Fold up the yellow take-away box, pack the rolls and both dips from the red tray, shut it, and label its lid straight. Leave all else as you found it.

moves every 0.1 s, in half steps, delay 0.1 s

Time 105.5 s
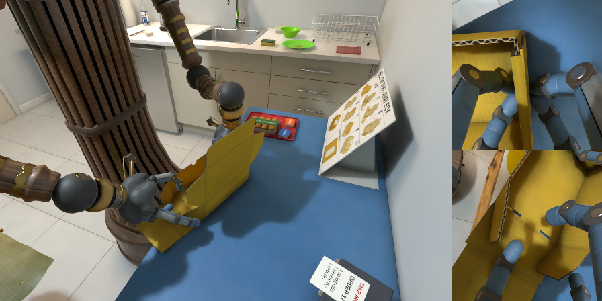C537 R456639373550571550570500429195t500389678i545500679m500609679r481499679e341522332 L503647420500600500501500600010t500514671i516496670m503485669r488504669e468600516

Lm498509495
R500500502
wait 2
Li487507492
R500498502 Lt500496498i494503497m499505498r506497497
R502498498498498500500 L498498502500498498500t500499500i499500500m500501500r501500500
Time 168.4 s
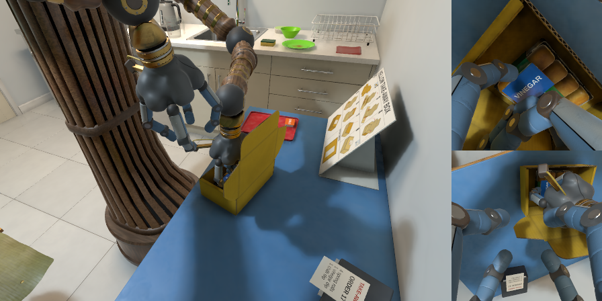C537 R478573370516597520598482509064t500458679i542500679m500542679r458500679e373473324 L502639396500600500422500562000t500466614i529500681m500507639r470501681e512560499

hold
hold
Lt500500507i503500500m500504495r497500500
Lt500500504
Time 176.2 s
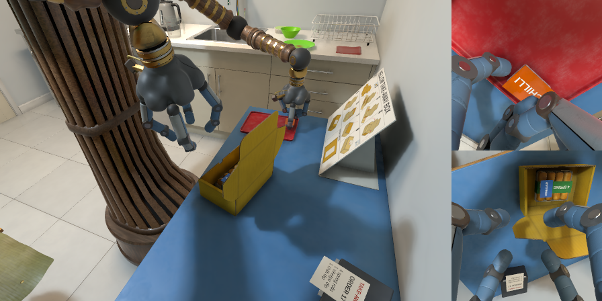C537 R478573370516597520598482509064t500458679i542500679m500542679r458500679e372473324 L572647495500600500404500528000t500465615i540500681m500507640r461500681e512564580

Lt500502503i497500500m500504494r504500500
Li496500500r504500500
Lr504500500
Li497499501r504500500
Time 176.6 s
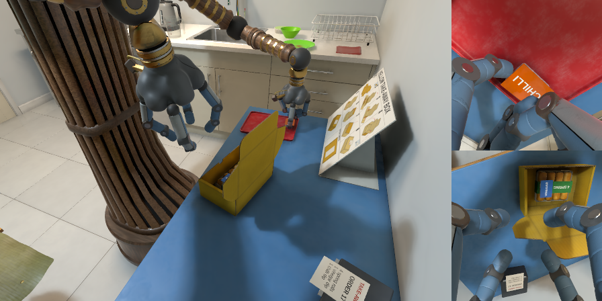C537 R478573370516597520598482509064t500458679i542500679m500542679r458500679e372473324 L572647495500600500404500528000t500466615i537500681m500507640r464500681e512564580

Lt500501504i496499500r505500499
L498496502t500500505i495499499
L500476502t500500506m500504494
L500450502t500500507e516478505
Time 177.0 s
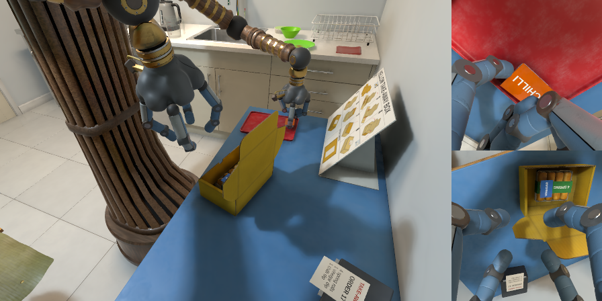C537 R478573370516597520598482509064t500458679i542500679m500542679r458500679e372473324 L571646495500600500404500528000t500465615i536500682m500507639r465500682e512564581

L498426502r504499499e519468509
L498412502r505499499e521466509
L498414502t500502503i495500499m500504494e520468505
L498428502r504500499e518472501
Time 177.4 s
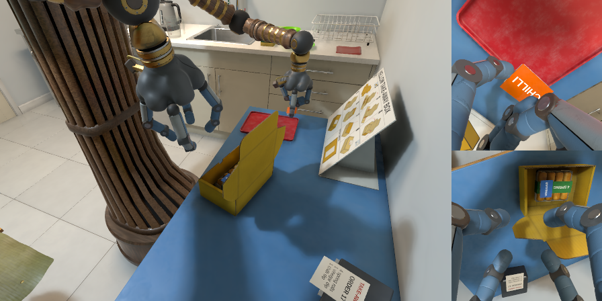C537 R478573370516597520598482509064t500458679i542500679m500542679r458500679e372473324 L572627495501600500404501528000t500465615i535499682m500506640r466499682e516557584

L498458500
hold
hold
hold
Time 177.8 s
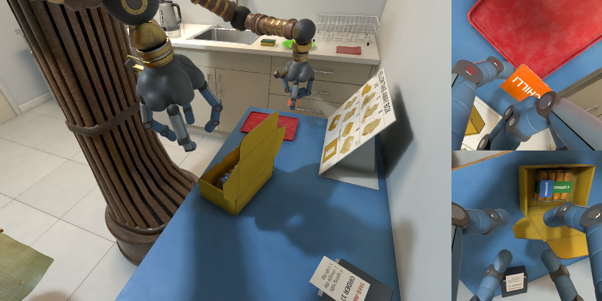C537 R478573370516597520598482509064t500458679i542500679m500542679r458500679e372473324 L571622495500600500404500528000t500466614i535499682m500507639r466499682e518555584

hold
hold
hold
hold
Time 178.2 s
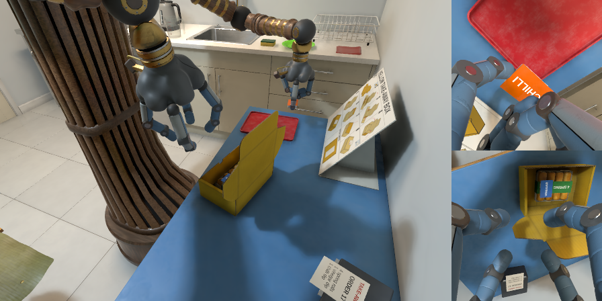C537 R478573370516597520598482509064t500458679i542500679m500542679r458500679e372473324 L571622495500600500404500528000t500466615i535499682m500507640r466499682e518555584

hold
L476498472500506500500
L452494443500514500500
L439492422500518500500e517502455
L436492414500520500500e521500447
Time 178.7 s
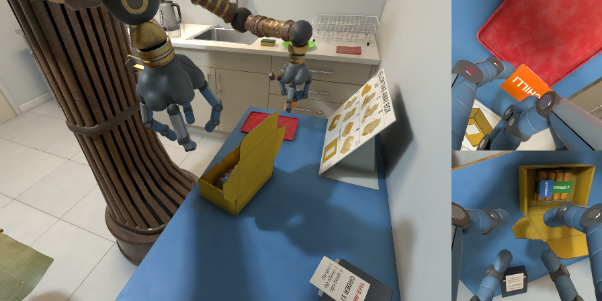C537 R478573370516597520598482509064t500458679i542500679m500542679r458500679e372473324 L565622486500600500406500534000t500466614i535499682m500507639r466499682e518556581

L432492411500520500500e520502439
L432492413500520500500e518502437
L432492413498520500500e516500433
L434492413498520500500e515500429
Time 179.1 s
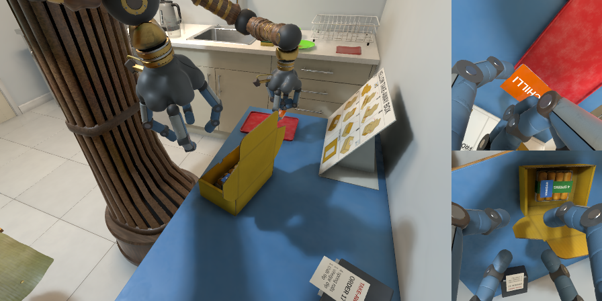C537 R478573370516597520598482509064t500458679i542500679m500542679r458500679e372473324 L550620467500600501412500548000t500466614i535499682m500507639r466499682e522556569

L433492415500520500500e515500425
L434494413500518500500e511500421
L436496412498514502500e507500416
L438498412498508502500e504500414
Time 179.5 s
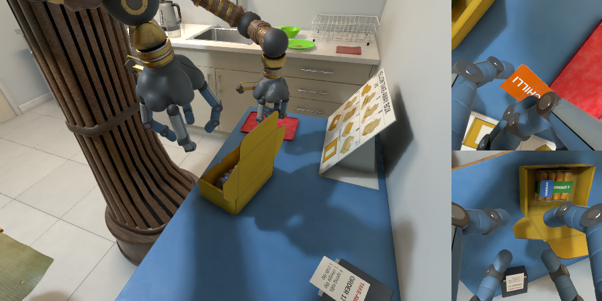C537 R478573370516597520598482509064t500458679i542500679m500542679r458500679e372473324 L536619447500600501420500560000t500466615i535499682m500507640r466499682e525556553

L440502410498504500500e498502410
L440504408e492500407
L442504408e488498405
L444504412e486498407
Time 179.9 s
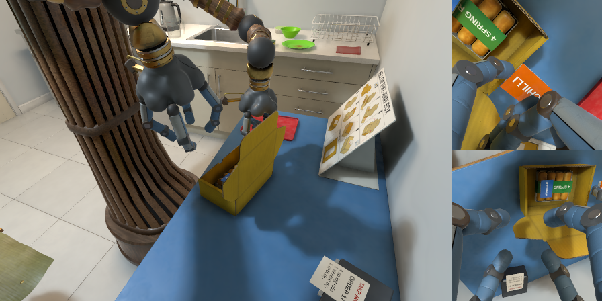C537 R478573370516597520598482509064t500458679i542500679m500542679r458500679e372473324 L523620426500600501422500562000t500466614i535499682m500507639r466499682e525556533

L449504422e483498417
L458502437e484496433
L476500466
L493500491
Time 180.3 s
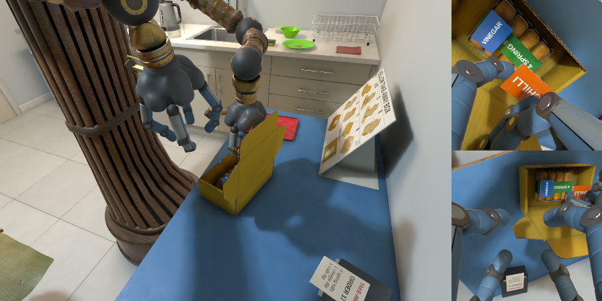C537 R478573369516597520598482509064t500458679i542500679m500542679r458500679e372473324 L513621410500600501422500562000t500466615i535499682m500507640r466499682e522555515

hold
hold
hold
hold
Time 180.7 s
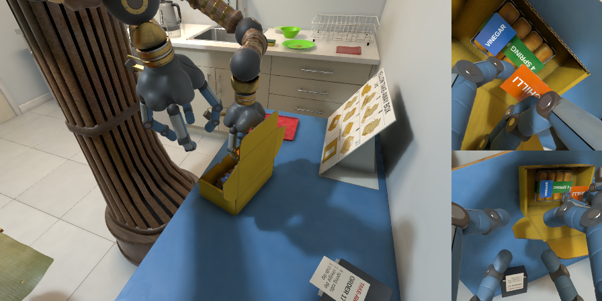C537 R478573370516597520598482509064t500458679i542500679m500542679r458500679e373473324 L513621410500600500422500562000t500466614i535499682m500507639r466499682e522555514

L498530502500502500500
L498562502500504500500
L498568504
L500556504e488516497
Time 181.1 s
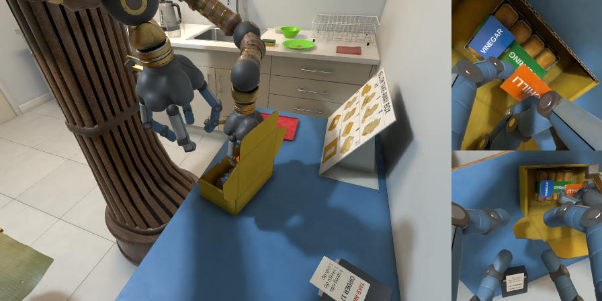C537 R478573369516597520598482509064t500458679i542500679m500542679r458500679e372473324 L512632410500600500423500564000t500466614i535499682m500507640r466499682e519559514

L500544504
L498534502
L498518502
hold
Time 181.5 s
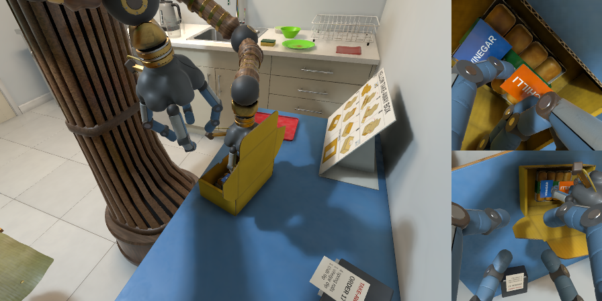C537 R478573370516597520598482509064t500458679i542500679m500542679r458500679e372473324 L512639410500600500423500564000t500466615i535499682m500507640r466499682e517561514

Lm500504494
Lt500500505
Lt500500506i495499499
Lt500500507
hold
L502498504
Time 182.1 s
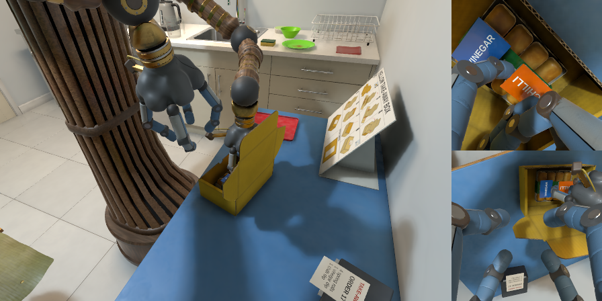C537 R478573370516597520598482509064t500458679i542500679m500542679r458500679e372473324 L512639410500600500423500564000t500465615i535500683m500507639r466499682e517562514

Lt500502503
hold
L500498502
hold
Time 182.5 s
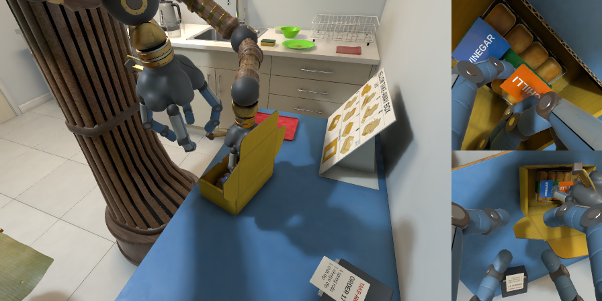C537 R478573370516597520598482509064t500458679i542500679m500542679r458500679e372473324 L513639410500600500423500564000t500466615i535499683m500507639r467500682e517562514

Lt500500504i503500499r497500499
Lt500500505i503500500r497500500
Lt500500506i503500500r497500500
Li505501500r495499500
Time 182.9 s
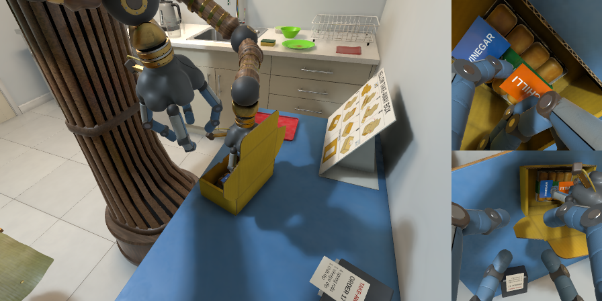C537 R478573370516597520598482509064t500458679i542500679m500542679r458500679e372473324 L513639410500600500423500564000t500466615i537499683m500507639r465500681e517562514

Lt500500507i505501501r495499501
Lt500500506r494499501
Lt500502503i500500501m500504494r493500502
Lt500502502i499499500
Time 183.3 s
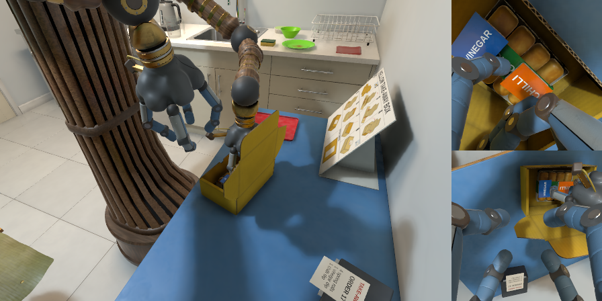C537 R478573370516597520598482509064t500458679i542500679m500542679r458500679e372473324 L513639410500600500423500564000t500465615i541500683m500506640r462499682e517562514

Li498498500r495501501
Lt500501503i498498500r497502501
Lt500500504m500504494r500502500
Lt500500505r503502500
Lt500500506i500501500r504501500
R500498504500498500500 L498480504t500500503i500501500m500502497r501500500
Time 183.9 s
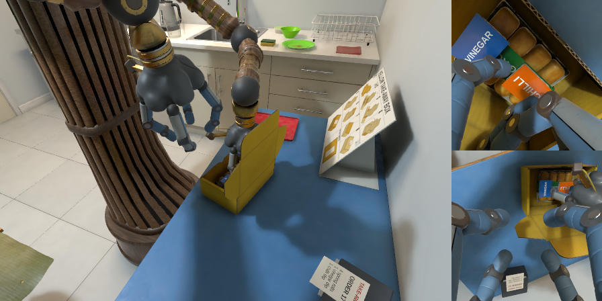C537 R478573370516597520598482509064t500458679i542500679m500542679r458500679e373473324 L513639410500600500423500564000t500466615i539498683m500507639r460501683e517562514

R504498504498494500500 L494448506t500501500i500501500m500501500r498499500
R510498505496492498500 L493418508t500519530i500500498m500482521r497499498e520470499
R512498505496490496500 L491402509t500543550i502501497m500468528r495499497e524462498
R514498505496488496500 L493402510500508500500t500558555i507501497m500463525r492500497e524462500
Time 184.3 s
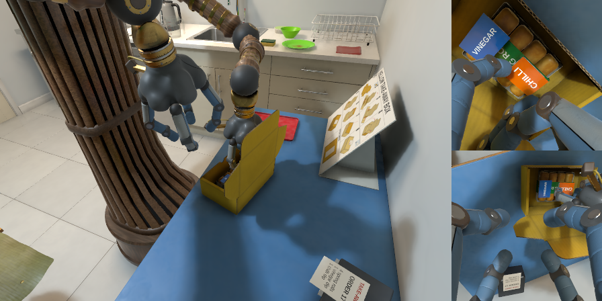C537 R480573370516597519597481514064t500458679i542500679m500542679r458500679e374474324 L512627411500600500423501564000t500473628i538499682m500497654r460500681e521556515

R514498505496486498500 L499410512498520500500t500551536i510501498m500462517r490500499e526462504
R516498505496486498500 L505428514496528498500t500529516i506500499m500471510r494500499e525464512
R516498507496486496500 L509448515494532498500t500518506i501500499m500476507r499500499
R516498507494486496500 L509462513494534500500t500512504i497500500m501483504r503500500
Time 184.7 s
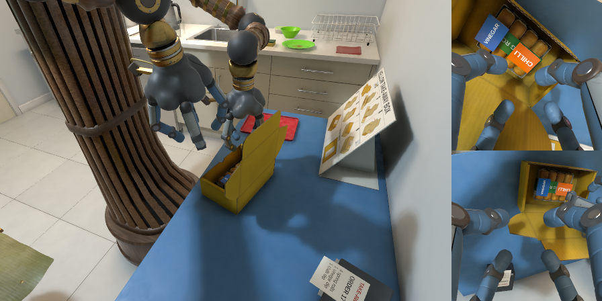C537 R483574370516597519595479523064t500458679i542500679m500542679r458500679e377475324 L512610412501600497432503573053t500530676i546500679m500457676r451500679e525551518

R514500505494488496500 L509466513494536500500t500507501i496500500m501487503r504500500
R514500505496488496500 L509466513494536498500t500503500m500495501r504500500
R514498505496486496500 L511466515494534498500t500501500m500504500r504500500
R516498505494486496500 L509466513494534498500m500508499r503500500e517472521
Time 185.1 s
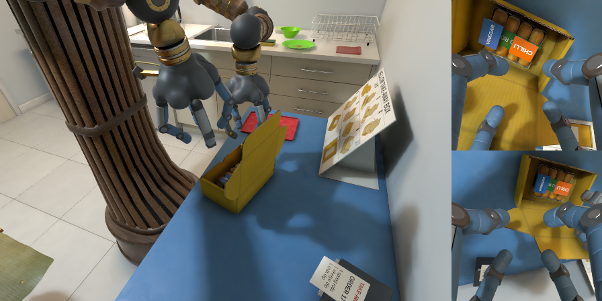C537 R486574371518597517592477533064t500458679i542500679m500542679r458500679e380476323 L515603415502600492454508588082t500541679i543500679m500439680r455500679e529546523

R516500505494486496500 L511466513494534498500t500501500m500509499
R516500507496486496500 L511466515494534498500m500507499
R514498507496488496500 L511468515494534498500m500506500r501500500
R514498505496488496500e522498501 L511466513494536498500m500505500
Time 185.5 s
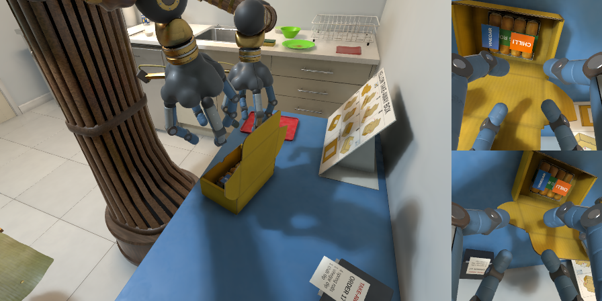C537 R490574371519597516587476544064t500458679i542500679m500542679r458500679e384477323 L517595417501599487478513597074t500542679i542500679m500449679r457500679e532541528

R514498505494486498500e526496502 L509466513494536498500m500505500
R516498505494486498500 L511466515494534498500m500505500
R516498507496486496500 L511468515494534498500m500505500
R516498505496488496500 L511466513492534497500
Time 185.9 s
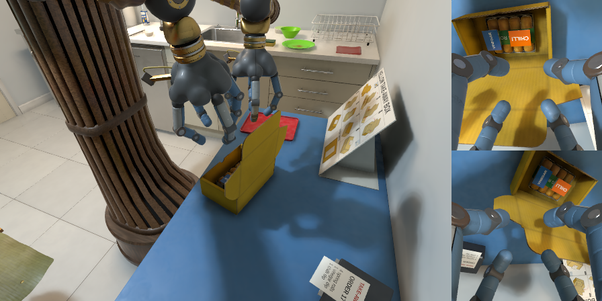C537 R494574372519597515581476553064t500458679i542500679m500542679r458500679e388476323 L520588419499599483506517598068t500542679i542500679m500455679r458500679e534537533

R514498505496488496500 L511466513492534497500
R516498505494486496500 L511466513494534498500e509478519
R518500503494486496500 L511466513494534498500e509476517
R522500497496488496500 L518466507494534498500
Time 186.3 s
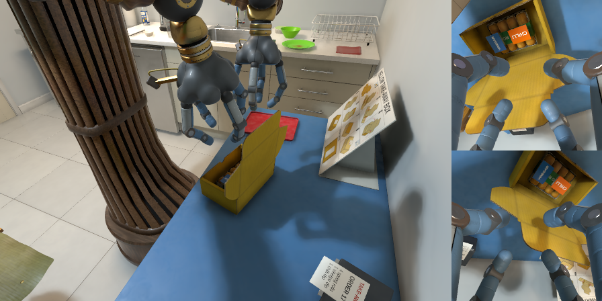C537 R498574372521597514573475563064t500458679i542500679m500542679r458500679e391478323 L523580422495597478535522591064t500542679i542500679m500458679r458500679e537532539

R529498492496490496500 L530468496494534498500
R531498486496492498500 L548476477496526500500
R529498484e528508502 L567486456498514500500
R523498481e520504501 L572494447
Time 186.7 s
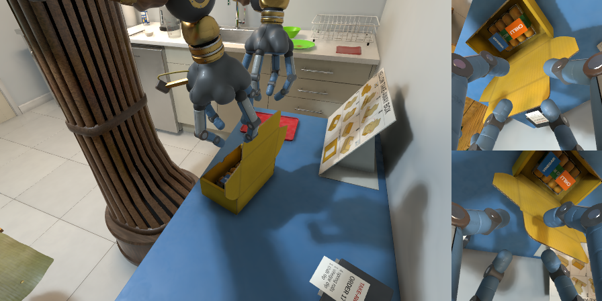C537 R503574370522597513568475569064t500458679i542500679m500542679r458500679e394479323 L529575419492597476553525581064t500542679i542500679m500458679r458500679e538528538

R517498485e516506501 L563496450
R510498495e514506501 L542498467
R504496500e512506501 L517498489
Re508502501 L502498502
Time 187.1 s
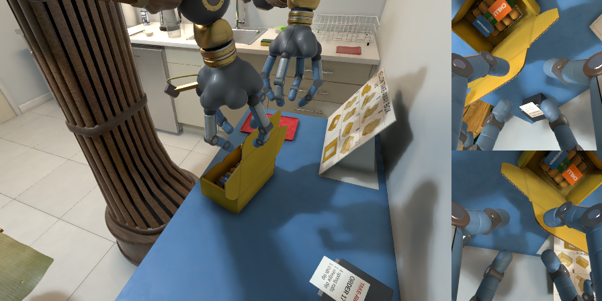C537 R508575366522597513568475569064t500458679i542500679m500542679r458500679e397480324 L543574409490597477555525580064t500542679i542500679m500458679r458500679e538524528

hold
hold
hold
hold
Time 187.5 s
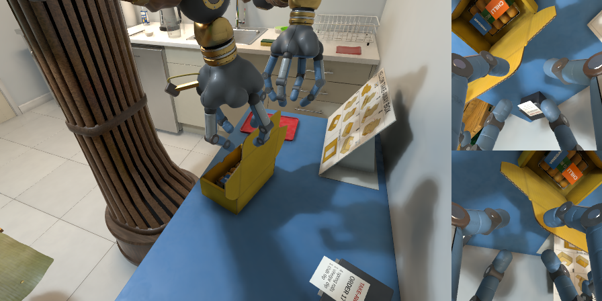C537 R508574367522597513568476569064t500458679i542500679m500542679r458500679e397479324 L543574409491597476554525580064t500542679i542500679m500458679r458500679e538524528

R498500502 L496500500
R498498502
hold
hold
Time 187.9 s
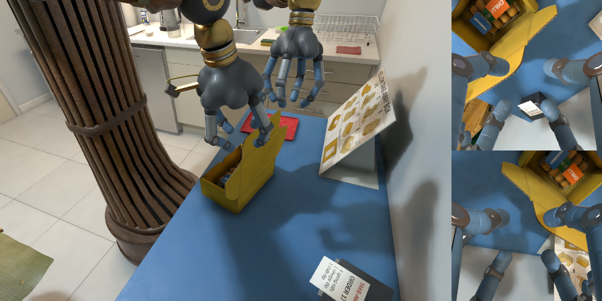C537 R508574366522597513568475569064t500458679i542500679m500542679r458500679e397479324 L543574408491597476554524580064t500542679i542500679m500458679r458500679e538524528

hold
R502530506500498500500 L498530504
R503564508 L498562504e492532503
R507580509500498500500e526552498 L498582504498498500500e490540505
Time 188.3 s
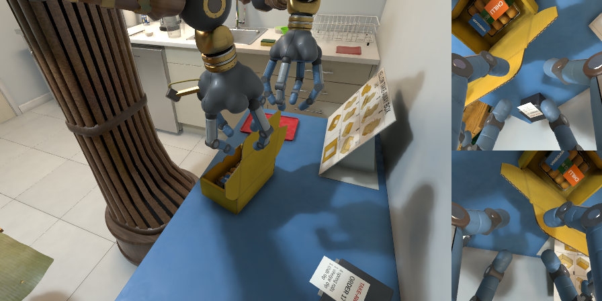C537 R508579367522597513568475569064t500458679i542500679m500542679r458500679e398481323 L542579408491597476554525580064t500542679i542500679m500458679r458500679e537526528

R507582509e528548500 L500582504
R505582510500498498500e528554502 L498584506500498500500
R503580508e522554501 L495582508500496500500
R502566506500508500500e522548501 L498564506500488502500
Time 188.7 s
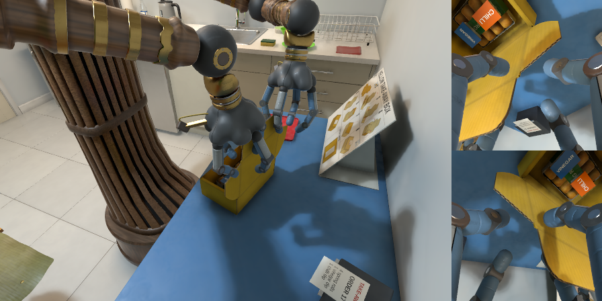C537 R510598368522597514567475570064t500458679i542500679m500542679r458500679e402492323 L543598409491597476553525581064t500542679i542500679m500458679r458500679e535535529

R502548504502518502500e516538503 L502546506502480504500
R502524500506526504500e512528503 L504524504502472506500
R500506496508532505500e502512500 L504506504502466506500
R496496496508536505500 L504498506501466508500
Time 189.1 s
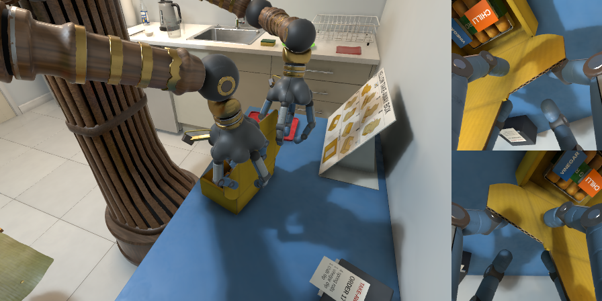C537 R511607368521597514577474558064t500458679i542500679m500542679r458500679e405500323 L543607409492597476537526589064t500542679i542500679m500458679r458500679e532541530

R494496498508536505500 L501496508503466508500
R494496500506534504500 L499498508503464508500
R492498501506534504500i499501500 L497498508501464508500
R490498503508536505500 L497498510501466508500i499499499
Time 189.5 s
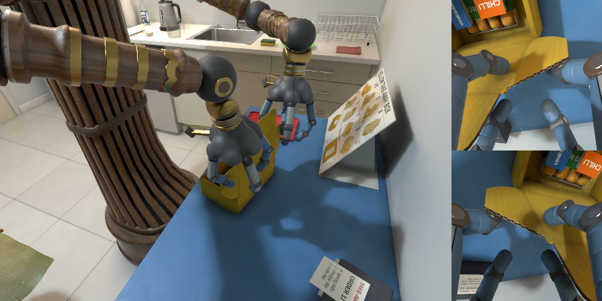C537 R510607367522597514590475534065t500458679i543498679m500542679r458500679e403501323 L544607410492597476511525596064t500542679i543501679m500458679r458500679e532543530

R492496505508536505500t500500501i498502500e498506500 L495498512503466510500i498498499
R491496507508536505500i497503499e500502500 L493498510503464510500
R491498507508536505500t500501500e500504500 L491498507501464508500
R491498511508536505500t500501500i498504499 L488498507501464508500i497497499
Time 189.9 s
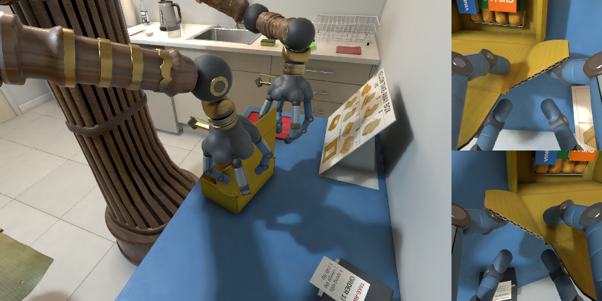C537 R508607367522597514597477508065t500457679i542498679m500542679r458500679e401501323 L543607412492597476484523596064t500542679i543502679m500458679r458500679e530546532

R493496514508536505500i498504500 L486496505503464508500i498496499e496508498
R495496516508536505500 L486498503503464508500e496506494
R499498518508534505500 L484498499503466508500e495508492
R506496530508526503500i500503500 L475494490501474508500
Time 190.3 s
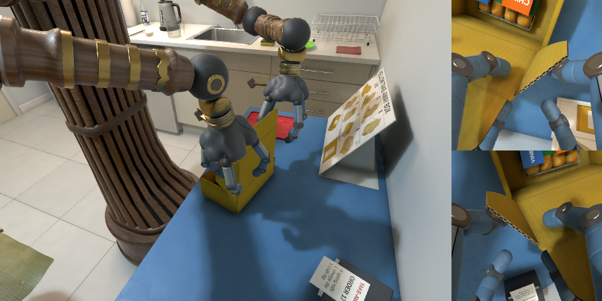C537 R506607369522597513596481480064t500458679i540500679m500542679r458500679e400503323 L541607413493597476457519589064t500542679i541500678m500458679r458500679e529549533

R510490537506516500500t500500499 L469490484498484506500i500497501
R497478518504496494500i501502500 L482478501492504503500
R480466495503476488500 L501466522488524499500t500499500i501498501
R475458482501468486500i501499500e448484493 L512458531486532497500i501500500
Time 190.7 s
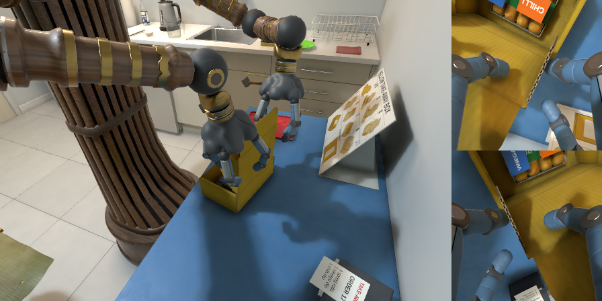C537 R507604373524596516595480476064t500458679i541502679m501542679r458500679e400504323 L538604412490596472453520586065t500542679i541498679m500458679r458500679e528551533

R477460482499468484500i501498500 L514460527484534495500i501502500
R482470475497468484500i501498500 L522468526484532493500
R482480467495468484500 L530480526486532493500
R483486457493468484500 L538488531487532491500e504492532
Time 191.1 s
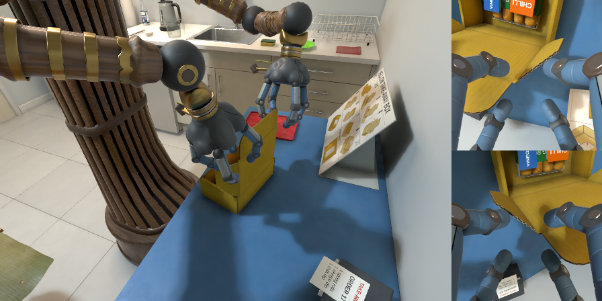C537 R502596367531593521595468500064t500458678i542500679m501542679r458500679e387501321 L541596417487593465477532592064t500541679i542499679m500458679r458500679e529550542

R483496451493468486500 L544496533487530489500
R487516451493470486500e466522502 L546516527487530489500t500501500
R493536453491472487500 L545536519489528489500
R502552464493478491500 L538554508493522489500
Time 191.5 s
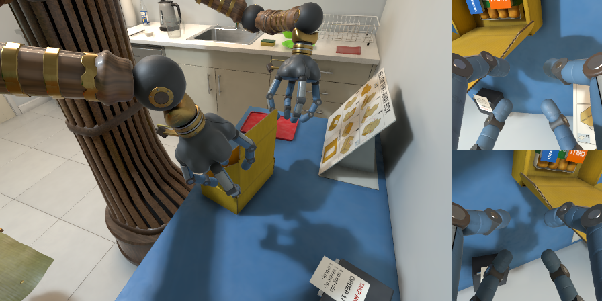C537 R499598357536590524588458524064t500458678i542500679m501542679r458500679e376504321 L551598422485590459502542591064t500542679i542500679m500458679r458500679e529549549

R508556476494484496500 L528558500497516492500
R505538488496492498500 L514538499
hold
R498496504
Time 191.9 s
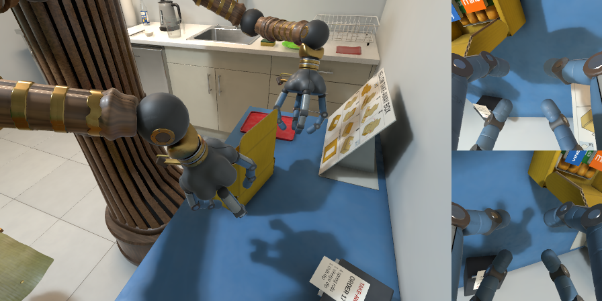C537 R501608351536590525583456534064t500458678i542500679m501542679r458500679e376512322 L557608422485590458512543589065t500542679i542500679m500458679r458500679e528553549

hold
R500498504498500500500
hold
R499498516 L484500501e502496498
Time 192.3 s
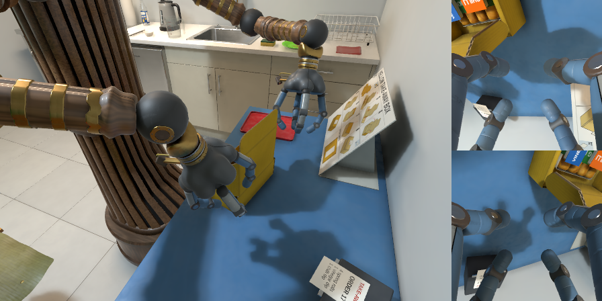C537 R501607352537590525583457534064t500458678i542500679m501542679r458500679e376512322 L556607423485590458512543589065t500542679i542500679m500458679r458500679e528553549

R493498542 L456498499
R492498564e514496499 L438498496
R495498570e522500499 L433500490
R498506566498502498500e518506499 L437506488498500496500
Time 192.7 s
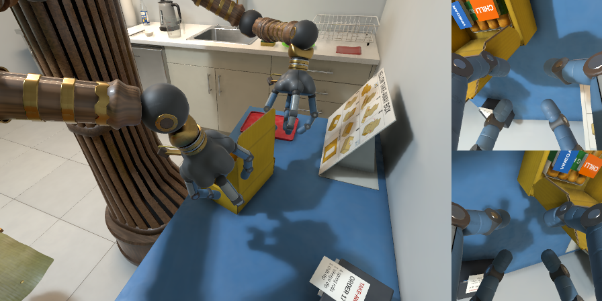C537 R500607361537590524583457534064t500458678i541500679m501542679r458500679e377511322 L547607421485590458512543589065t500542679i541500679m500458679r458500679e527554550

R498516562495504492500e510522503 L441516488495496492500
R489524551489508485500 L448524501489492487500
R471526542485512481500i503502501e453568515 L457528517483488481500i503498501
R462528534481514477500e426602529 L462528530481486477500i504498501
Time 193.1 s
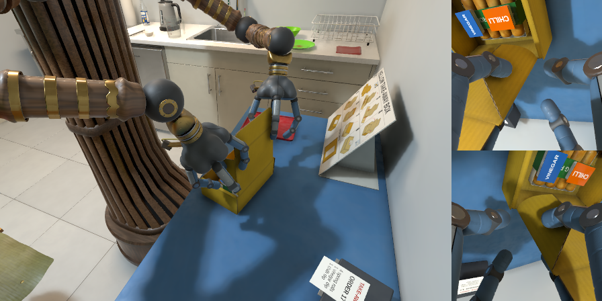C537 R499612372544588518581453533064t500458678i540498678m500542679r458500679e377515323 L536612420494588453512547587065t500542679i540501678m500458679r458500679e522561554

R462530528480514475500e415622545 L464530532480486475500
R466534524478512474500i504503502e420618553 L468534528482490475500i504498501m500500499
R471540520477504478500e436596552 L472538524486498473500
R477536517477492486500m501498499 L481538521494508476500i503498501
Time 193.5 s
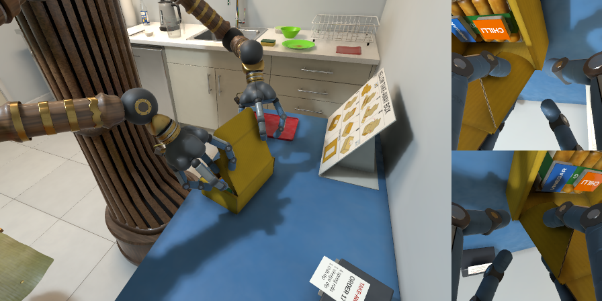C537 R491618377560580501575443535066t500458678i542500679m499544679r458500679e359538331 L529618426515580441515557581066t500542679i541501678m499457679r458500679e508575568

R488524507480480497500 L491526513501520482500i503498501m502502499
R494516500484472505500m502497499e521466479 L501516508509530487500
R498512496483468509500m502497500e536448468 L504512504513532487500m503503500
R498510500485468511500i500502499e551436463 L502510504513532489500i500498500
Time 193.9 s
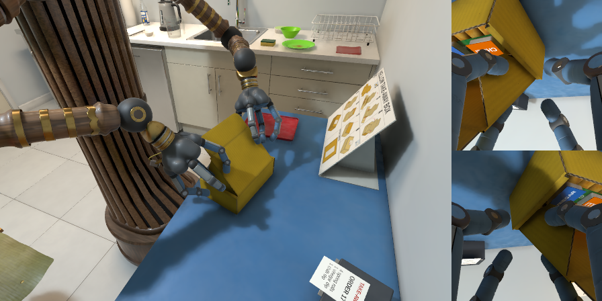C537 R489623378562578500566448554065t500458678i544500680m499543678r458500679e356541333 L528623428516578440537552577067t500542679i544500679m499456679r458500679e506575574

R496510500487468511500m502497500e561422462 L500510504512532493500i499498500m503504500
R496512500491468511500i500501499e566416464 L502510506514532495500
R498512498495468514500i500501500 L504512504514532497500i498498500
R498514498497468514500i499499500m503498500 L504516504514532501500i498500500m503503499
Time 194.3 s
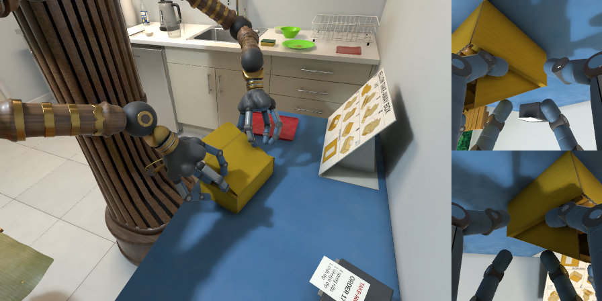C537 R488626378554584509552459575064t500458678i543502679m499542679r458500679e371520324 L528626428505584446560541569065t500542679i543498679m500458679r458500679e519561570

R498516500499468514500 L504516506514532503500i499501499
R496498498501474514500 L501500508512526505500i500502500e536450472
R492458493503488510500i501498500 L503460512508512507500i501502500e529452488
R491426491506500506500i500499500 L507426512505500508500e524454500
